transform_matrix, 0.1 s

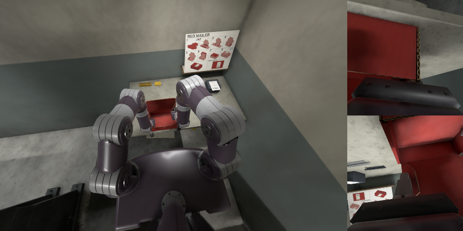R 475 -93 143, 78 6 -62, -8 100 0, 0. L 476 117 27, 61 0 -79, 0 100 0, 13. Base. Camera 9 -10 865, 50 -7 -86, -14 -99 0
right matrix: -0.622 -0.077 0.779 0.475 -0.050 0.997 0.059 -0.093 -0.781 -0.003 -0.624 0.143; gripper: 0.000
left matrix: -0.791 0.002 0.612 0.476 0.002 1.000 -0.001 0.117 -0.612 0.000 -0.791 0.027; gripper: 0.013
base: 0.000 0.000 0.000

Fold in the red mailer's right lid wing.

right matrix: -0.625 0.001 0.781 0.487 -0.001 1.000 -0.002 -0.068 -0.781 -0.003 -0.625 0.143
left matrix: -0.776 0.016 0.631 0.476 0.013 1.000 -0.008 0.116 -0.631 0.002 -0.776 0.024; gripper: 0.004
